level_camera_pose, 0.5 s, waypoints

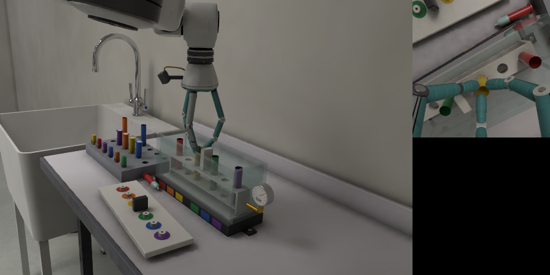R -5 278 790, 2 100 2, 38 -3 93, 12, tips 0 -10 199, 11 7 199, -12 7 199. Base. Camera 411, 2 30 95, 100 -5 0
R499570447502600502538497593012t500500500i500500500m500500500 B500500500

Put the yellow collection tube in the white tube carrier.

R499570447503600503537496593000t500503499i495498498m505498498
